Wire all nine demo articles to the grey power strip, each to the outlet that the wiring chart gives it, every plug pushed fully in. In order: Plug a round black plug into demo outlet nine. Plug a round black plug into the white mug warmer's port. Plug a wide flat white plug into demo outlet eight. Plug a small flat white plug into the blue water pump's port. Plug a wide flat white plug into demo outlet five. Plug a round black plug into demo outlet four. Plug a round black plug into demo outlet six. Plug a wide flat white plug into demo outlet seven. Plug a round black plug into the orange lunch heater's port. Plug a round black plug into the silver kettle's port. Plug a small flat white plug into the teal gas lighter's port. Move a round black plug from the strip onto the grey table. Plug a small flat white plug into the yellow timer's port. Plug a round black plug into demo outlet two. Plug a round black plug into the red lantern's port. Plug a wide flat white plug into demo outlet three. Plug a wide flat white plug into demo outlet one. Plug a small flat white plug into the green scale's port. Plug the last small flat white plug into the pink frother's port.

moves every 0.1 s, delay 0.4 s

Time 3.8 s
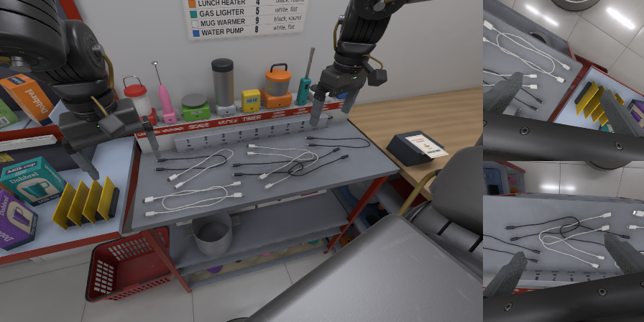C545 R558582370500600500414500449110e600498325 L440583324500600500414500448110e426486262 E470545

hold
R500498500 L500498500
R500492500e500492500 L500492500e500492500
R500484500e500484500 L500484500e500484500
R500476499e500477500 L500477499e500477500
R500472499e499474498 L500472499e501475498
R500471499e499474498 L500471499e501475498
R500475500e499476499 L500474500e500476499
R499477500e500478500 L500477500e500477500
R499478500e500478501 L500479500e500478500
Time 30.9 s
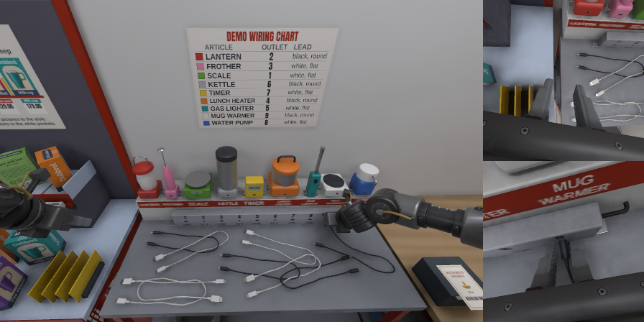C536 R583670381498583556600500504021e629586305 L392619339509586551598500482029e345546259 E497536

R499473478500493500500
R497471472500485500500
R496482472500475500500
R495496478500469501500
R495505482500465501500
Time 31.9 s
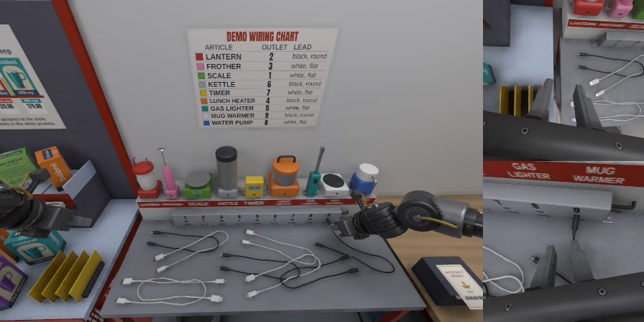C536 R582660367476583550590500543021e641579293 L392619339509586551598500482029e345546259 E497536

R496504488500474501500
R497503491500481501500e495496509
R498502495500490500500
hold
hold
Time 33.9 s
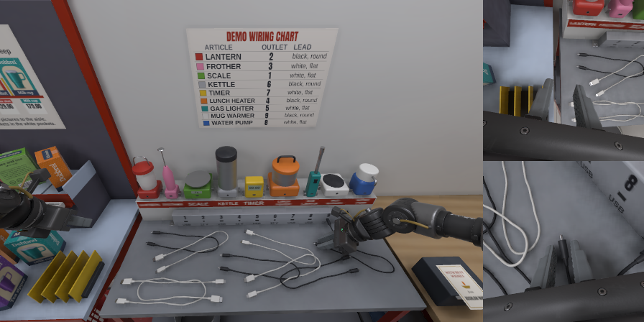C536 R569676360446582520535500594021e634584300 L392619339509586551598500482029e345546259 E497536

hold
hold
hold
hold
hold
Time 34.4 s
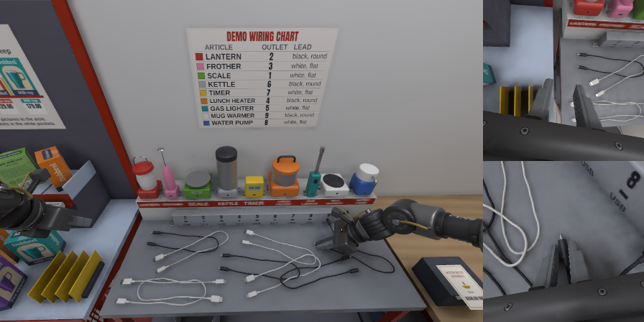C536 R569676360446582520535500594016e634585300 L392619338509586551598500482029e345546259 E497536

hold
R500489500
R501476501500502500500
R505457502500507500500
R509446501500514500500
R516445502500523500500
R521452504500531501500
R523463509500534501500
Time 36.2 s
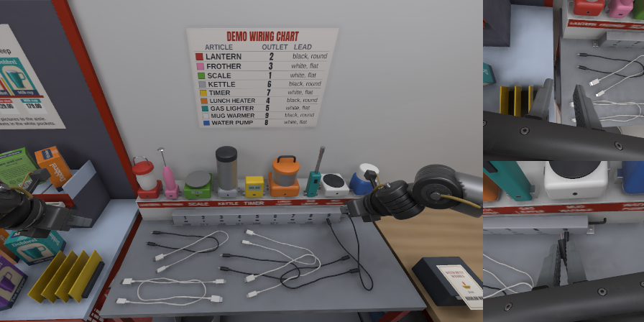C536 R587641372488582556598501520010e642570294 L392619338509586551598500482029e345546259 E497536

hold
hold
hold
hold
hold
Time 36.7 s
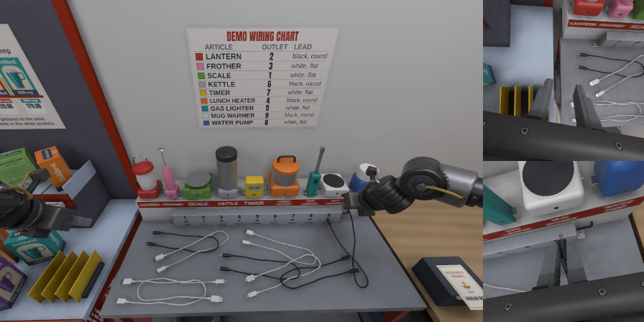C536 R590641376498582558600501503010e639570298 L392619338509586551598500482029e345546259 E497536

R500504510
R500508520
R499508525
R499505523500500499500
R499502517
R500500513e494497508
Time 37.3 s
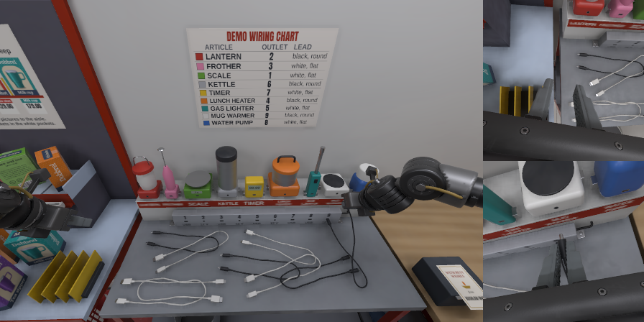C536 R590641377498582558600501503010e639570299 L392619339509586551598500482029e345546259 E497536

R500499509
R500499509
R500500508
R500500510
R500500512
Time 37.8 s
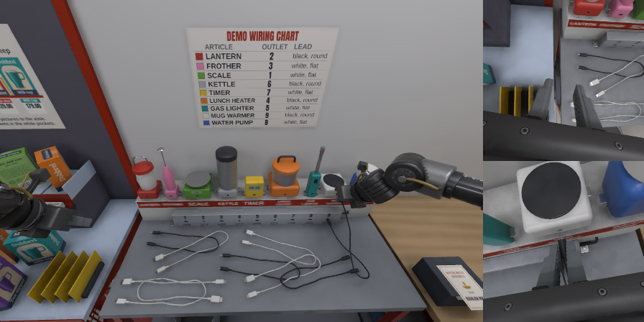C536 R589644387498582557600500503010e633571304 L392619338509586551598500482029e345546258 E497536

R501500513
R500500513 L500501502
hold
hold
R500500509
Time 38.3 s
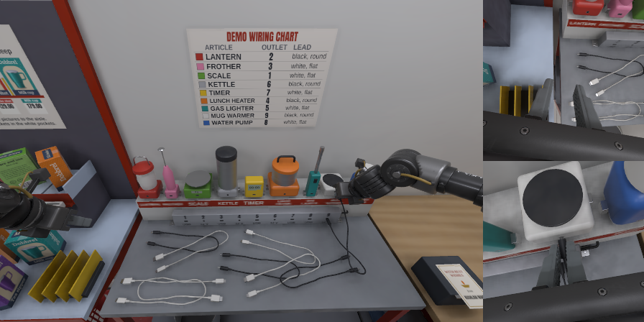C536 R589644390498583556600500504010e631571308 L392618339509586551598500482029e345546259 E497536

hold
R500500507502500500500
R500500503501500500500
R500500501500500500511
R500500500
L500500501
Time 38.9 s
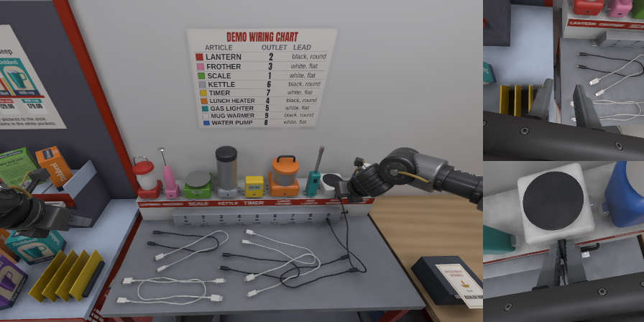C536 R589644391498583556600500504010e631571309 L392618339509586551598500482029e345546259 E497536

hold
R500497495
R501492487
R495486476500497500507
R485481466500493500500
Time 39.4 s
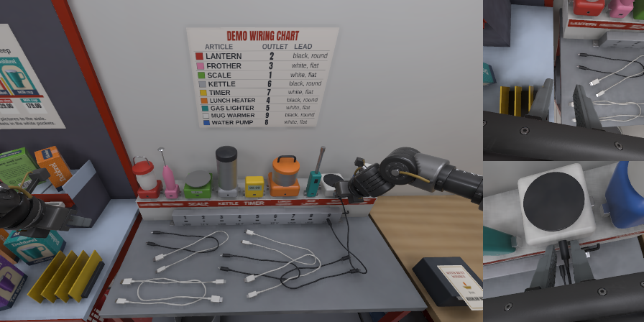C536 R589644390498583555600500504021e631570307 L392619338509586551598500482029e345546258 E497536

R468483466500485500500
R451492477500477500500
R439501488500472500500
R433505494500470501500e483503518
R433505495500469501500
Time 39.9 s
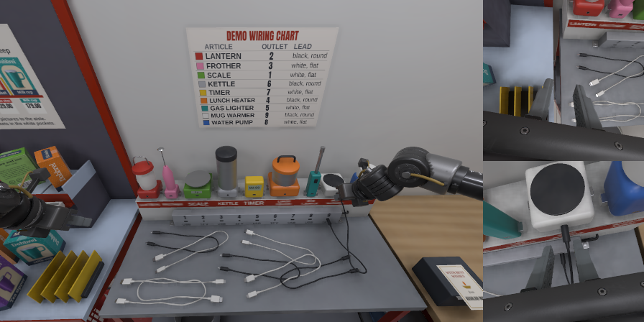C536 R587639382496583556600499508028e635568303 L392619338509586551598500482029e345546258 E497536

R434504494500469501500
R434506492500469501500
R435509492500470501500
R439518494500472501500
R443529495500474501500
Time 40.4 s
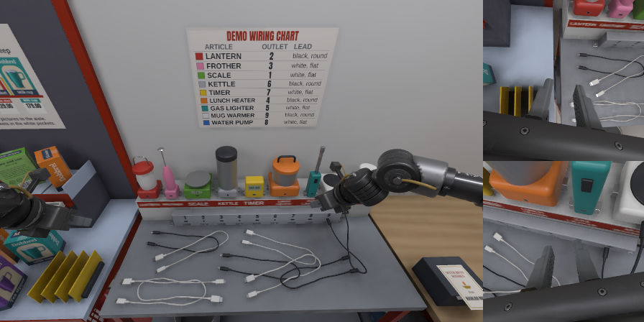C536 R559638375472583549587499550028e630569308 L392619338509586551598500482029e345546258 E497536

R451539495500477501500
R461546495500481501500
R472544496500487501500e471523510
R482536497501492500500
R490522499501495500500
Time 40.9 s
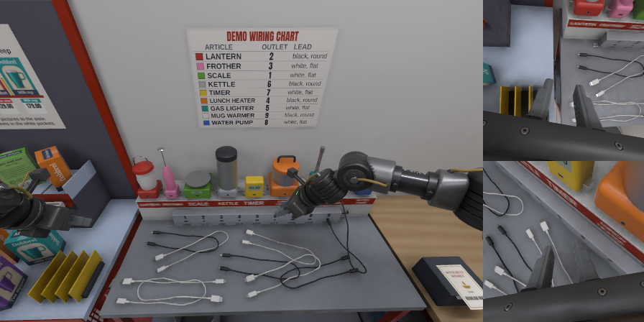C536 R528645371452582529552500585028e614575320 L392619339509586551598500482029e345546259 E497536

hold
hold
hold
hold
R500500500
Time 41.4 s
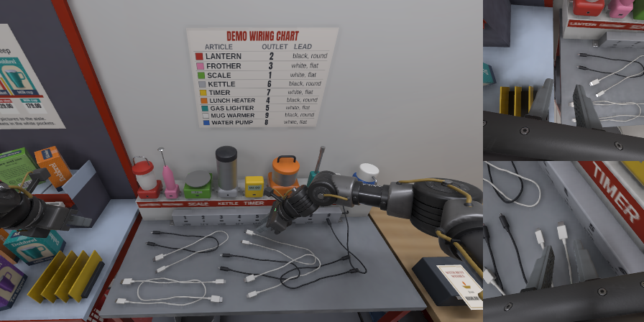C536 R515664369446582518532500595028e601585324 L392619338509586551598500482029e345546258 E497536

R496503501
R490508503
R484514505500501500500
R481519506
R482519505
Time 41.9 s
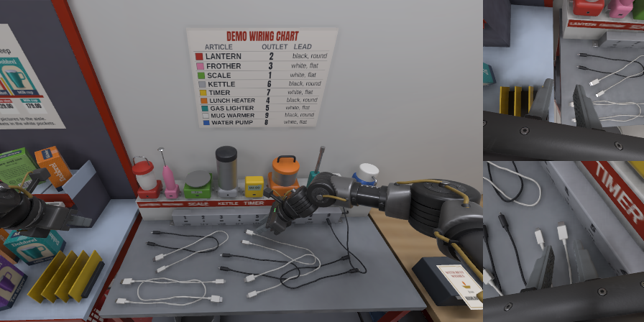C536 R514664369446582518532500595028e601585324 L392619339509586551598500482029e345546259 E497536

R489516503
R496512501
R499511500
R500508500
R500505500
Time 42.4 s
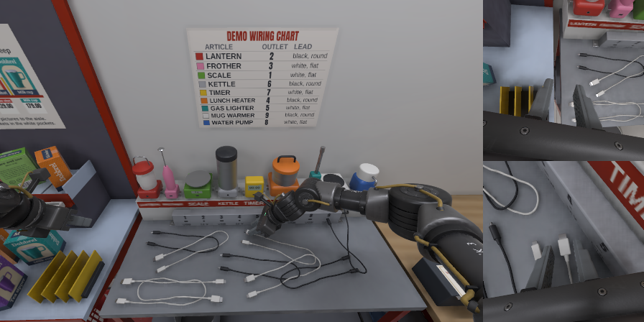C536 R507672372446582518532500595028e593590326 L392619338509586551598500482029e346546258 E497536

hold
hold
R500500499500500500472
hold
hold
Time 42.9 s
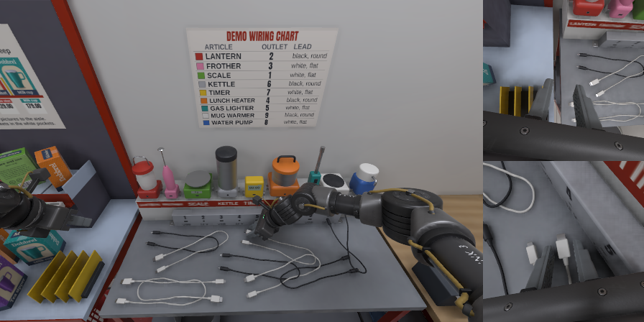C536 R506676372446582519533500595028e590593325 L392619339509586551598500482029e345546259 E497536

hold
hold
hold
hold
hold
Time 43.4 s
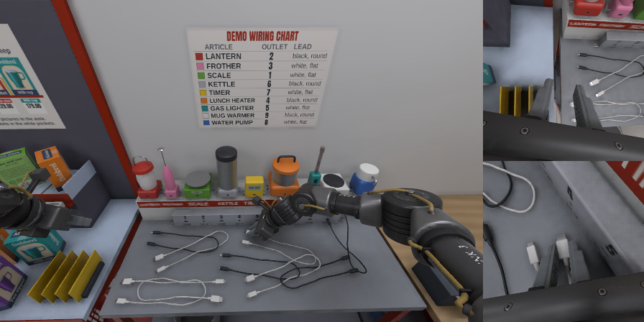C536 R506676372446582519533500595016e590593325 L392619339509586551598500482029e345546259 E497536

R500490498
R502479494500501500500
R511466490500505500500
R524461486500512500500
R541467487500521500500
R555479488500527500500
R561489491500531500500
R561493493500533500500
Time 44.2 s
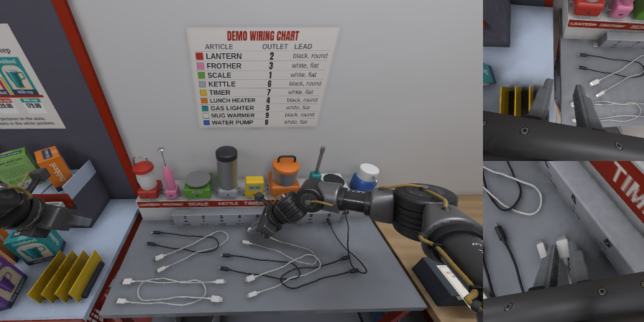C536 R508669369446582520535500594016e595589325 L392619338510586551598500482029e346546258 E497536

R558496495500534500500e531495479
R556498497500533500500
R555499500500533500500
R553502501499533500500
R549509502500532499500
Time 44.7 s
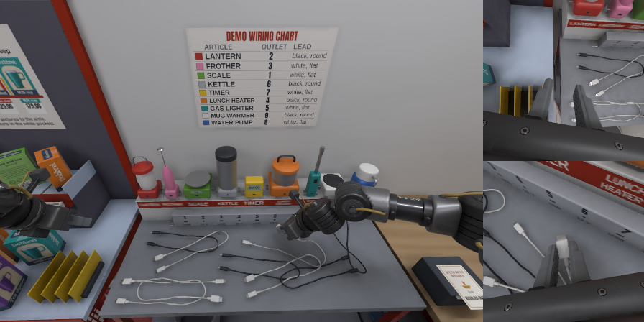C536 R535658365463582544576500565016e617585315 L392619339509586551598500482029e345546259 E497536

R543516503500528499500
R528522504500518499500
R513523504500508500500
R503516502500502500500
hold
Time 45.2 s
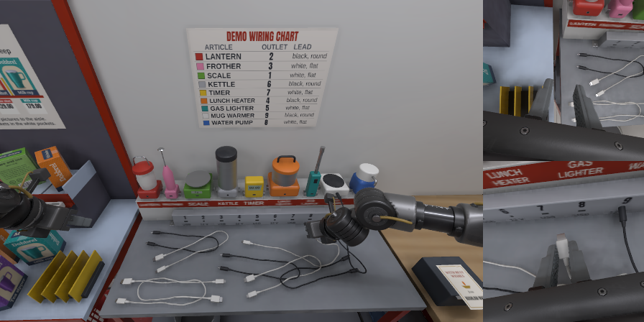C536 R561660365491582557599500515016e626584308 L392619339509586551598500482029e345546259 E497536

hold
hold
hold
hold
hold
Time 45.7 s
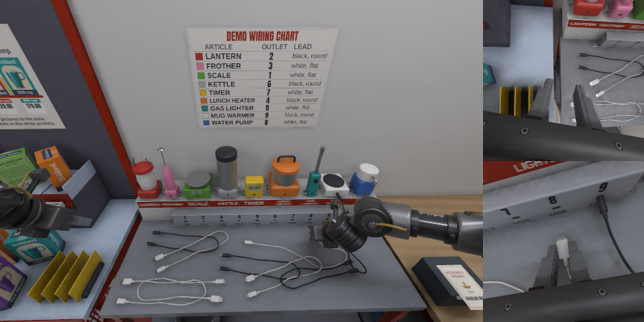C536 R567667366498582557600500503016e626588307 L392619338509586551598500482029e345546258 E497536

R500504511
R500507521e491500508
R499507526
R500505523
R500502518
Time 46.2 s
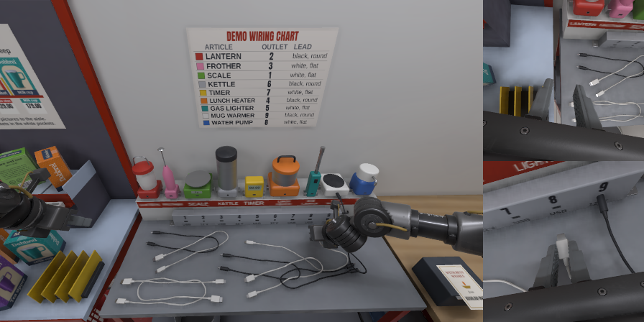C536 R567667366498582557600500503016e626588307 L392619339509586551598500482029e345546259 E497536

R500500514
R500499510
R500500509
R500500509
R500500511
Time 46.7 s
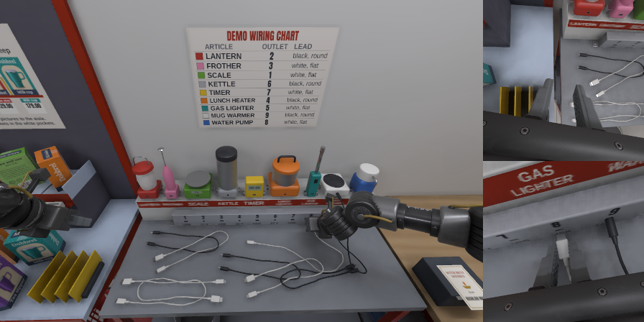C536 R566670376498582557600500503016e622589310 L392619338509586551598500482029e346546258 E497536

R500500513
R499500515
hold
L500501502
R500500511502500500500
